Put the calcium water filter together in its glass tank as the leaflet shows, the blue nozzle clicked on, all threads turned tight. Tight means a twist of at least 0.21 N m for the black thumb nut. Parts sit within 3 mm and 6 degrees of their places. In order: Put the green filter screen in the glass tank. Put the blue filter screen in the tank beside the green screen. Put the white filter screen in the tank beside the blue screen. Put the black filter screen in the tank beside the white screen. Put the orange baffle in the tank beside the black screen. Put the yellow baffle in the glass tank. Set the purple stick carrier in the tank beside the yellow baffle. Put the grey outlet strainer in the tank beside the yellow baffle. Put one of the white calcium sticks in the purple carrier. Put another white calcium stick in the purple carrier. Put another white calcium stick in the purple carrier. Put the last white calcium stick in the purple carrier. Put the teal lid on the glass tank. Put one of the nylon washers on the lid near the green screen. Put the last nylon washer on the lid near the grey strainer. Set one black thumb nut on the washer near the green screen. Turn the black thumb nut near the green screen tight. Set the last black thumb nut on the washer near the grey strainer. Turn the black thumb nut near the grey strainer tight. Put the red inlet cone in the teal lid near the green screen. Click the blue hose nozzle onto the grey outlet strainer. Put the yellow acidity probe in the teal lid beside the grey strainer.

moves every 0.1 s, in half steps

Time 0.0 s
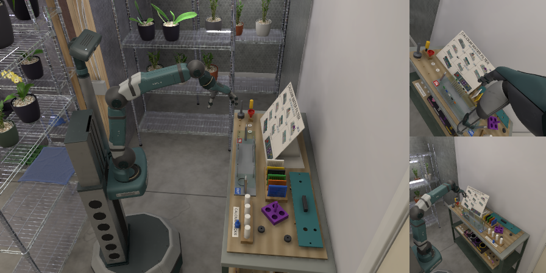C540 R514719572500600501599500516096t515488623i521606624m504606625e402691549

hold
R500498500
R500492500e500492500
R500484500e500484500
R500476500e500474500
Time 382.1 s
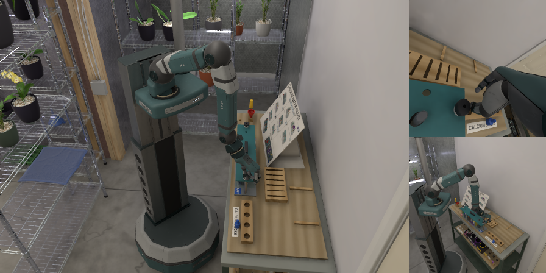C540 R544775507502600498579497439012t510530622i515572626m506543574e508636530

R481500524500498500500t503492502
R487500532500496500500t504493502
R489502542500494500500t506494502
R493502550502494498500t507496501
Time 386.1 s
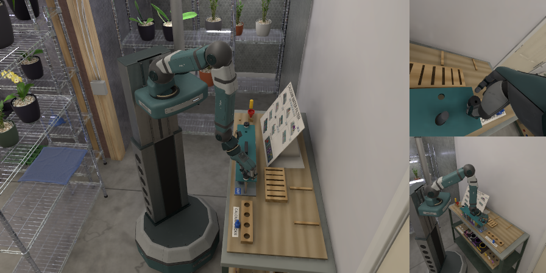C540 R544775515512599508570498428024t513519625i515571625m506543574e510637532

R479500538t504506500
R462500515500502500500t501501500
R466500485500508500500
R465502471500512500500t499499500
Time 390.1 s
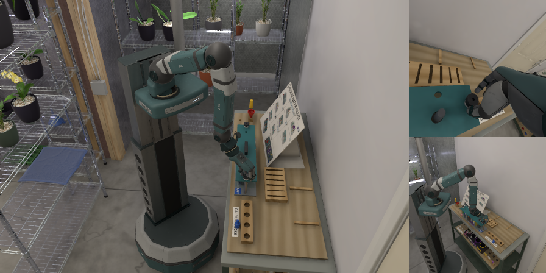C540 R542776514512599508568498427023t512518624i516570625m506543574e510637531

R509498534500492500500t504505500
R477500540t503505500
R464500515500502500500t501502500
R466500483500508500500
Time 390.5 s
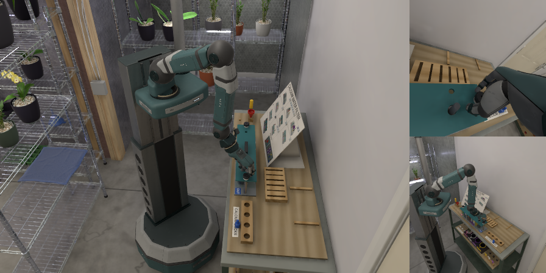C540 R540775519512599508570497429020t516523624i516573626m506543574e511636533

R465502469500512500500t499499500
R461502471502512500500
R485500466502510500500i499493499
R521498460500504500500i499494499
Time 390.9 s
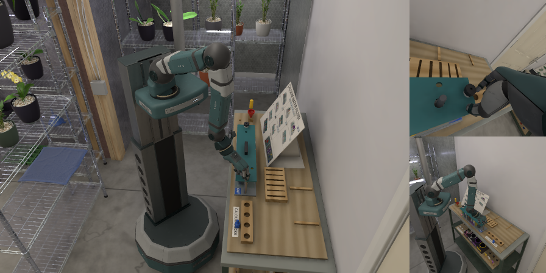C540 R535775513513599507565497424020t515523624i515572625m506543574e508637528

R536500483500498500500i500498500
R532502515500492500500
R533500529500488500500i500501500
R533500525500490500500t504502500i500501500
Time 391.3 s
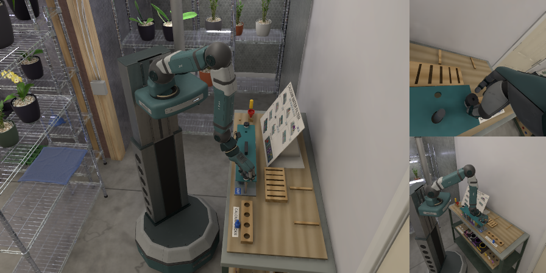C540 R542776514512599508568498427023t512519624i515571625m506543574e510637531

R506500512500498500500t505504500
R472502501500504500500t503505499
R468500497t501503500
Rt500501500
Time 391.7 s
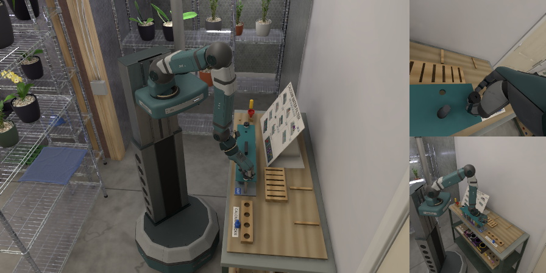C540 R540776515512599508568498427019t516523624i515571625m506543574e510637531

R498500500t499499500
hold
Rt499499500
hold
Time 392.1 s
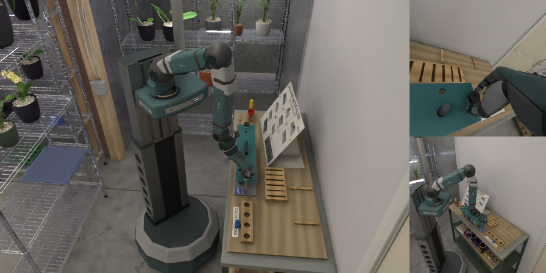C540 R540776515512599508568498427020t516522624i515571625m506543574e510637530

hold
R498500498
R498500498
hold
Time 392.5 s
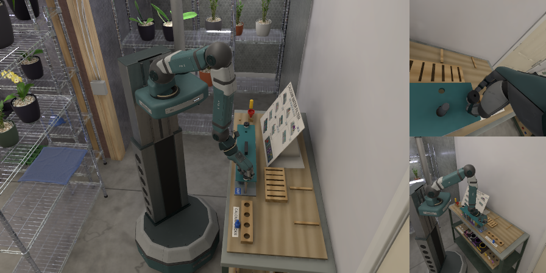C540 R539776515512599508568498427020t515522624i515571625m506543574e509637530

hold
Rt500505500i500496500
hold
Ri500496500
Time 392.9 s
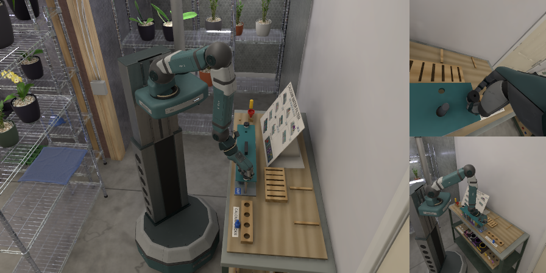C540 R539776515512599508568498427016t515525624i515570625m506543574e509637530

Rt500504500i500501500
Rt500504500
hold
Rt500501499i500496499
Rt500504499i500493499m500500497
Rt500502499i500495499
Rm500500497
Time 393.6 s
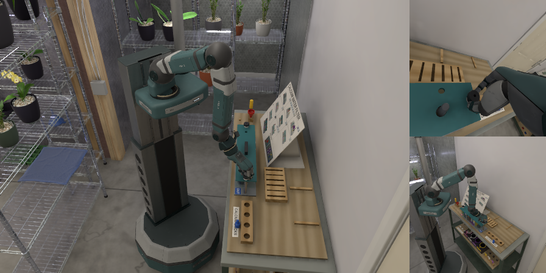C540 R539776515512599508568498427013t515528624i515569625m506544571e509637530

Rm500500497
Ri500497500m500500497
hold
hold
Rt500504499i501496499m500500499
hold
Ri501495499
Rm500500499
Rt500504499
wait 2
Rt500505499m500501499
hold
Ri500494499
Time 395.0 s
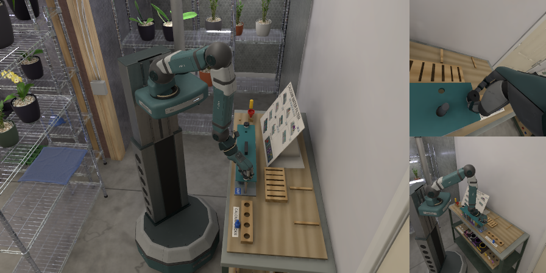C540 R539776515512599508568498427013t515529624i515569625m506544566e509637530

Rm500500499
hold
Rt501508498i501493498m500500501
Rt500499500i500501500m500500502
Rt500495500i501505500m500500503
Rt495496500i504504500m500500503
Rt489499500i511501500m500500503
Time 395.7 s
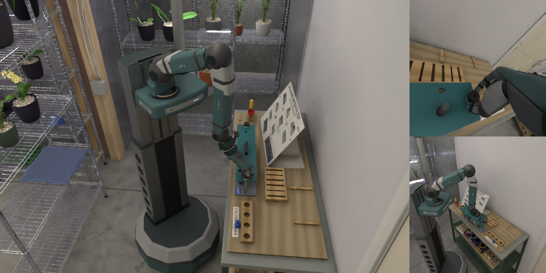C540 R539776515512599508568498427018t513525624i517572625m506544569e509637530

Rt484505500i515495500m500500503
Rt485508500i514492500
Rt492509500i507492500
Rt501510499i500491499m500500501
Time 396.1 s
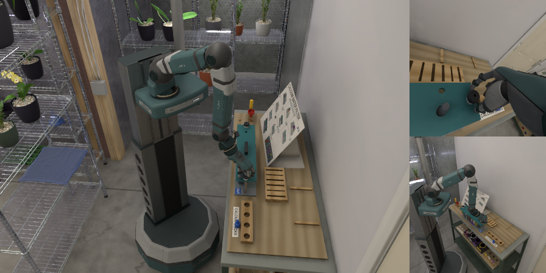C540 R539776515512599508568498427007t497533624i532565625m506544571e509637530

Rt507511499i495490498
Rt509507500i494492498m500500501
hold
Rt508502500i495494498
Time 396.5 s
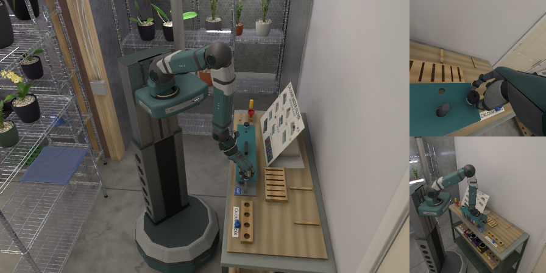C540 R540776515512599508568498427001t501537624i529563625m506544572e509637530

Rt509502499i494495498m500501501
Rt511502499i493495498
Rt512503499i492495498
Rt513504498i492494498
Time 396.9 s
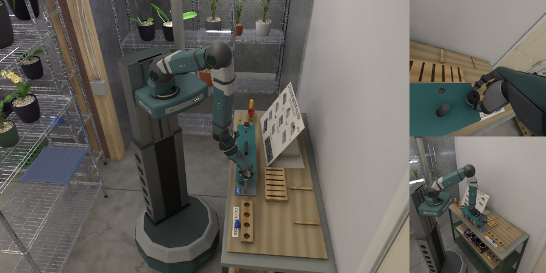C540 R540776515512599508568498427008t505533624i523566626m506545573e509637530

Rt513505498i492493498
Rt513506498
R498500500500502500500t509498500i495501500
Rt507497500i497503500
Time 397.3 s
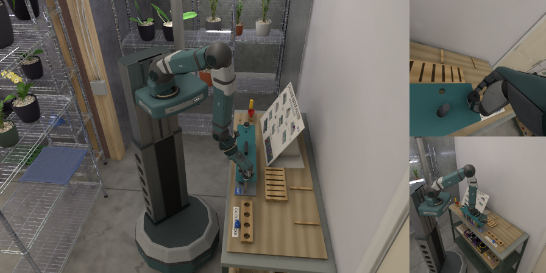C540 R540776515512599508568497427012t512529624i516568626m506545573e510637530

Rt505495500i498505500
R498500498t500496500i501504500
Rt492498500i508502500
R500500498500500500500t484503500i514497500
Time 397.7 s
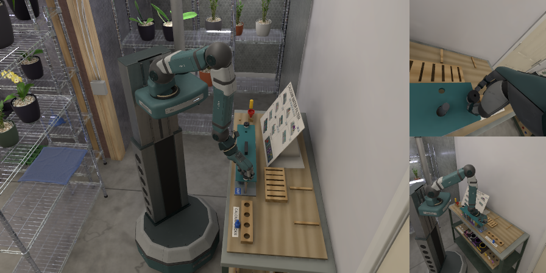C540 R539776515512599508568498426020t512524624i519573626m506545573e509637530

Rt482508500i516492500
R500500500t487509500i511491500
Rt497510500i503491499
Rt505511499i497490498
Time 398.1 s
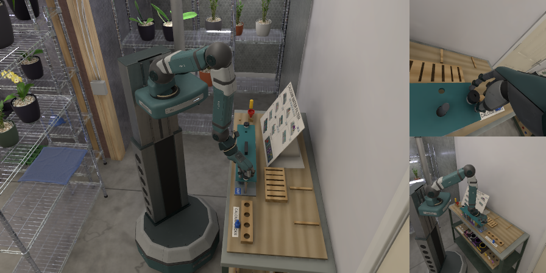C540 R539776515512599508568498426007t497533624i532564626m506545573e509637530

Rt508511499i494490498
Rt508505499i495493498
Rt508503500i495494498
Rt509502499i494494497
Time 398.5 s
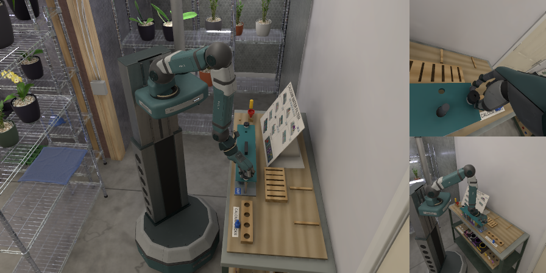C540 R539776515512599508568498426002t501537624i529563626m506545573e509637530

Rt510502499i493495498
Rt512502499i492495498
Rt513502499i492495498
Rt514503499i492494498
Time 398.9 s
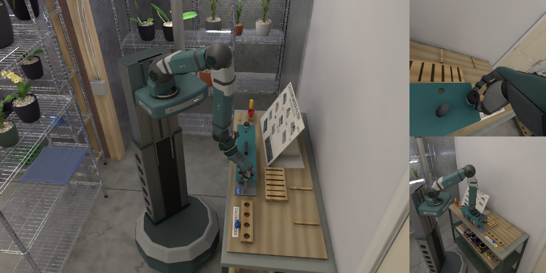C540 R539776514512599508568498426006t503534622i521566625m506545573e510637530

Rt515504499i493494498
Rt515505499
Rt512503500i499495499
Rt511498501i499501500
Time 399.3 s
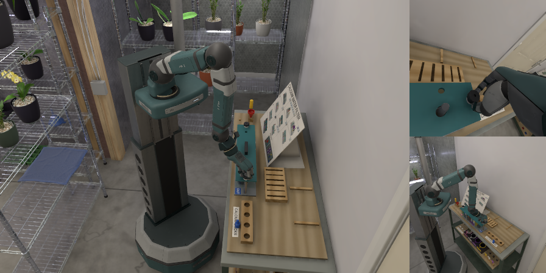C540 R539776514512599508568498427009t507532623i515567625m506545573e510637530

R500498502t511493501i499506500
R500498502t510493501
Rt503495500i499504500
R498500496i500502500
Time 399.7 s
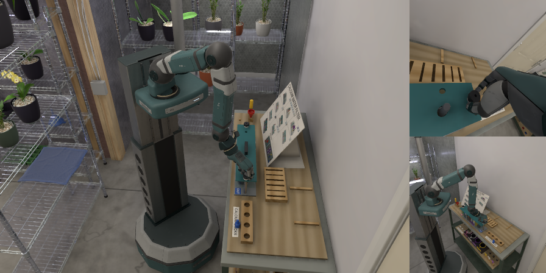C540 R539776515512599508568498426019t517525624i514573625m506545573e510637530

Rt498499500
Rt500501500
Rt499499500i500499500m500499500
Rt499498500i500498500
hold
R500500500500502498500m500499501
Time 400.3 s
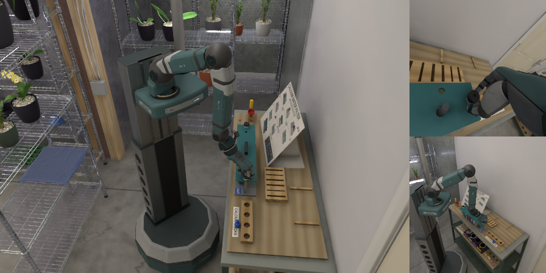C540 R539776514512599508568498426020t515523624i515572625m507544573e509637530

R500500500504510494500
R498500500508516490500
R498500500508518488500
R498500500508516490500
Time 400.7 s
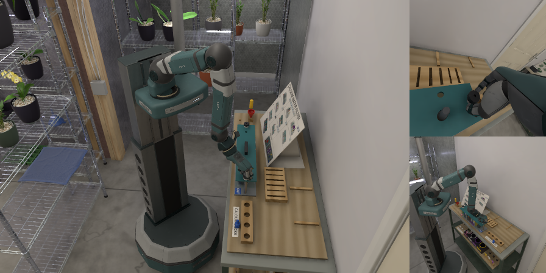C540 R539776515519598511560497420020t515522624i515572625m507544574e510638530

hold
hold
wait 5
Rt500504500i500495500
hold
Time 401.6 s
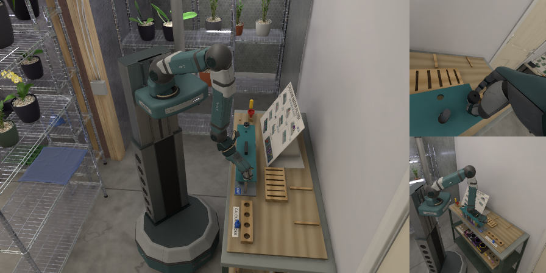C540 R539776515521597512557498418020t515522624i515572625m507544574e510638529

Ri500495500
Rt500503501i501500500
Rt500503501
Rt500503500
Rt500505500
Rt500503499i500496499
Rt500507498i500491498m500500497
Rt500507498i500490498
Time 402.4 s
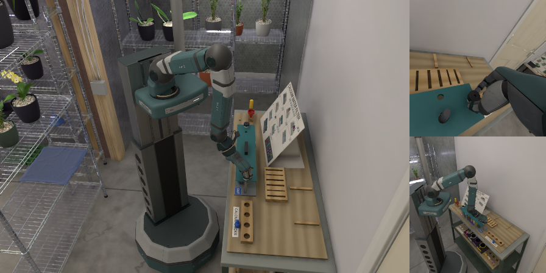C540 R539776515521597512557498418013t515528625i515569625m507544574e510638529

Rm500500497
R500500500t501505499i501494499m500500497
Rt501503499i501497499m500500497
Rm500500497
Rt501504499m500500497
Rm500500499
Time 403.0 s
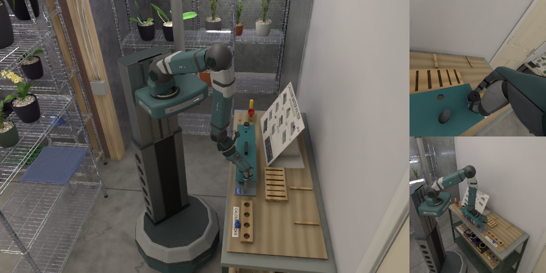C540 R540776515521597512557498418013t515528624i515568625m507544567e510638529

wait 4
Rt501506499i501494499m500500501
Rt500497500i500503500m500500502
Rt499495500i501505500m500500503
Rt494496500i505504500m500500503
Rt488500500i512499500m500500503
Rt484506500i516494500
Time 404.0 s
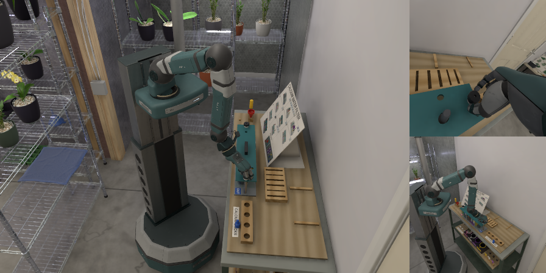C540 R540776515521597512557498418019t512524624i518572625m507544571e510638529

Rt486508500i514492500m500500502
Rt494510500i506492500
Rt503510500i498491499m500501502
Rt508511499i494489498
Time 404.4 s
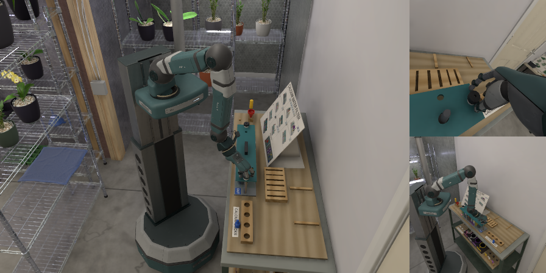C540 R540776515521597512557498418006t497532625i533564625m507544573e510638529

Rt509506500i494492498
Ri495495498
Rt508503499i494496498
Rt510503499i494496498
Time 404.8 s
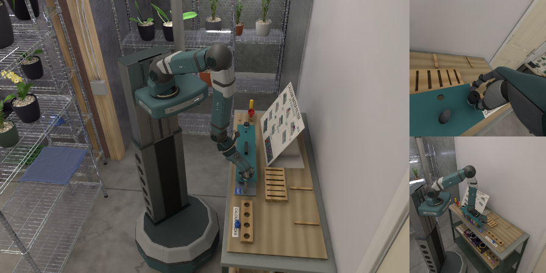C540 R540776515521597512557498418003t500535624i529562625m507545574e510638529

Rt512503499i493496498m500500501
Rt514503499i492496498
Rt515504499i491496498
Rt516505499i492495498
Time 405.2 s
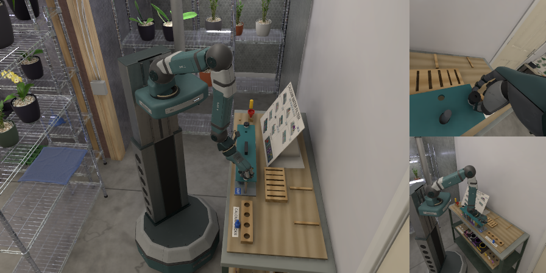C540 R540776515521597512558497418008t503532623i521566625m507544575e510638529

Rt515506499i494493498
R500498502t512496501i496502500
Rt511493501i497505500
Rt511493501i499506500
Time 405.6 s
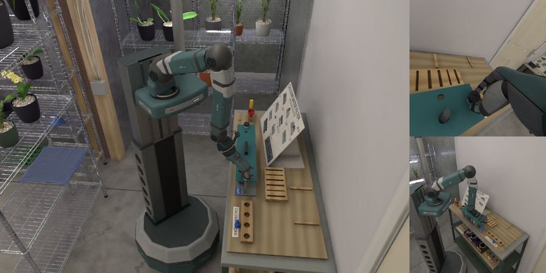C540 R540776515521597512557498418012t510529624i515568625m507545575e510638529

Rt500496500i502504500
Rt491499500i510501500
Rt484504500i516496500
Rt483508500i517492500
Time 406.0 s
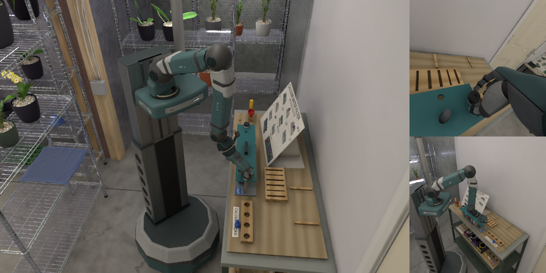C540 R540776515521597512557498418018t508525624i523572625m507545575e510638529

Rt489509500i510491500
Rt498510500i501491499
Rt506511499i495490498
Rt508510499i493490498
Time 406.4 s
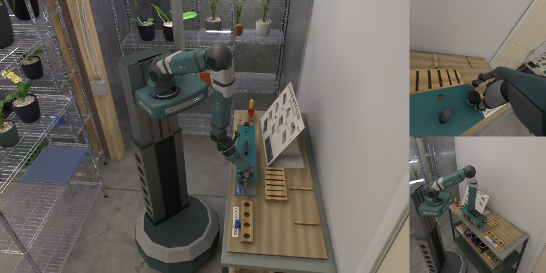C540 R540776515521597512557498418002t499535625i531561625m507545575e510638529

Rt508505500i495494499
Rt508503500i495495499
Rt510503499i495496498
Rt511503499i494496498
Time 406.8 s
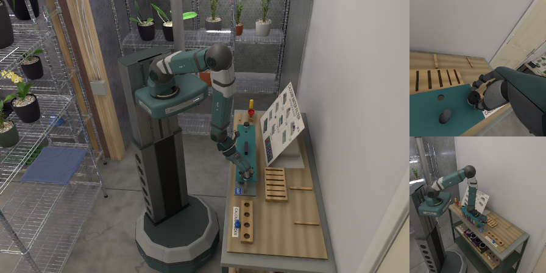C540 R540776515521597512557498418003t500535624i528562625m507545575e510638529

Rt513503499i493497498
Rt514503499i491496498
Rt515504499i491495498
Rt516505499i492494498
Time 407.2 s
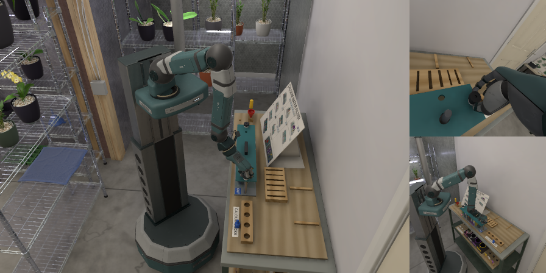C540 R540776515521597512558497418008t503532623i520567625m507545575e510638530

Rt515506499
Rt512503500i499495499
Rt510496501i499502500
Rt511492501i499506500
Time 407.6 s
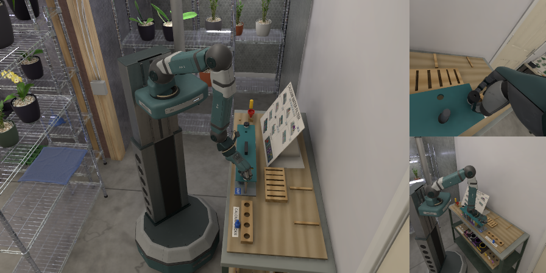C540 R539776515521597512557498418012t509529624i515568625m507545575e510638529

hold
Rt502496500
Rt499498500i500502500
Ri501501500
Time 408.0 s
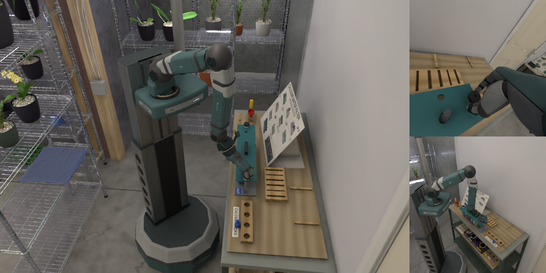C540 R540776515521597512557498418020t517524624i514573625m507545575e510638529

Rt501500500i500499500
Rt500499500i500499500
Rt499498500i500499500m500499499
hold
R500500500496494502500t499499500i500499500
R502498500492484510500i500499500
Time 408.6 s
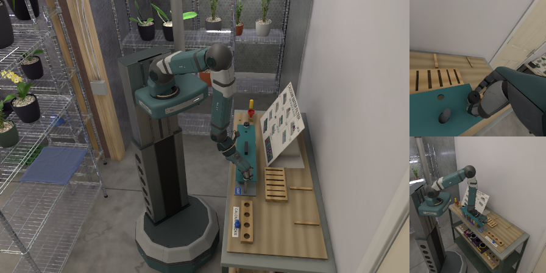C540 R540776515520597511558497419021t515522624i515572625m507544574e510638529

R504498502488474516500
R506498502486470518500
R504500502484468516500
R504500502482468516500
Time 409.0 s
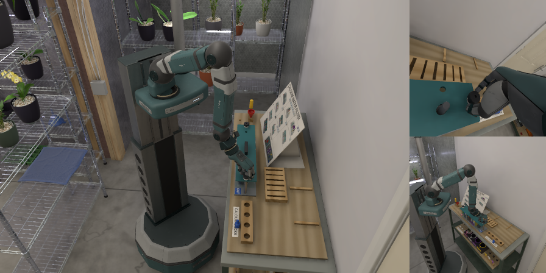C540 R540776515509599505572497430021t515522624i515571625m507544574e510636531

R504500502482468514500
R502500504482468514500
R502500506482468512500
R502500504480470512500
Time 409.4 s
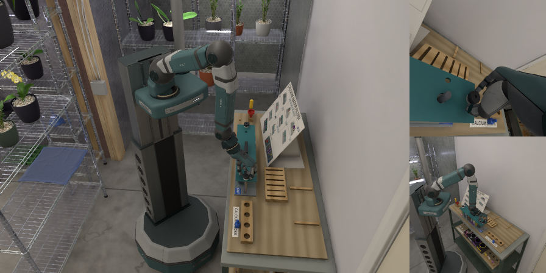C540 R540776515499600492586497449021t515522624i515571625m507544574e511636533

R502500504480470510500
R500500504478470508500
R500500506478470508500
R500502506476470507500
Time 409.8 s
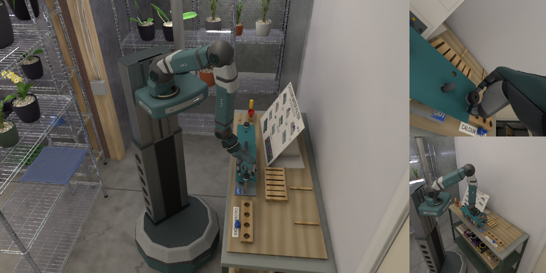C540 R540776515496597474596497473021t515522624i515571625m507544574e512637534

R500502504480474506500
hold
R500500500496496500500
hold
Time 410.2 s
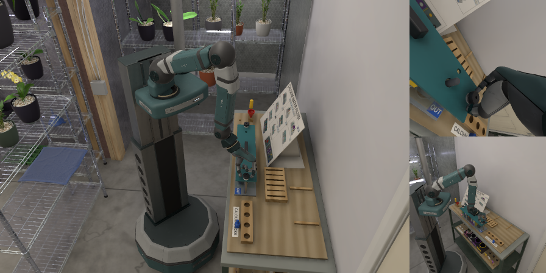C540 R540776515497594465599497485020t515522624i515571625m507544574e513638534

Rt500504500i500495500
hold
Rt500504500
Rt500504500i500495500
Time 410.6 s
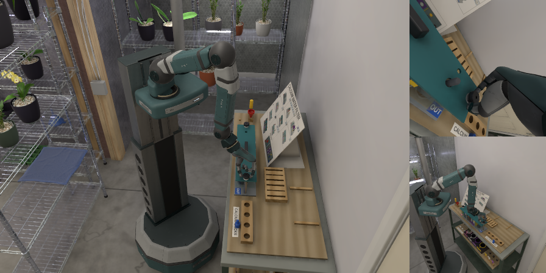C540 R540776515497593465599497485015t515525624i515568625m507544574e513638534

Ri501500500
Rt499504500
Rt500507498i501490497m499500499
Rt501517495i502479494m500500497
Rt503526490i504470489
Rt503526490i505472489m500500497
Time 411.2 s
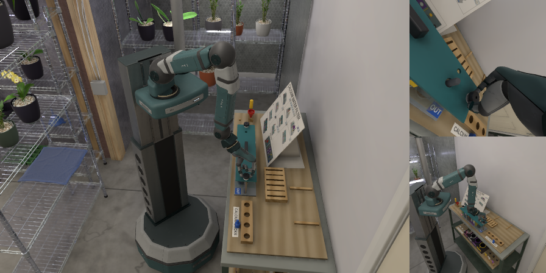C540 R540776515497593465599497485011t515528624i516565625m507544572e513638534

R498498500506506500500t503527490m500500497
R498498500514516498500m500500497
R500498498520524494500m500500497
R498498494522528492500
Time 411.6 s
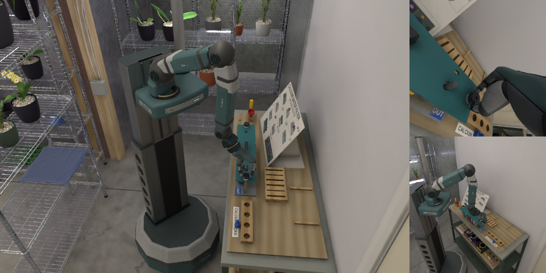C540 R540776515496596471597497477011t513528624i516565625m507544569e512637534

R498498494522528492500t507527490m500500497
R496498494520528492500
R496498494520530492500
R496498494520530490500t511527490m500500497
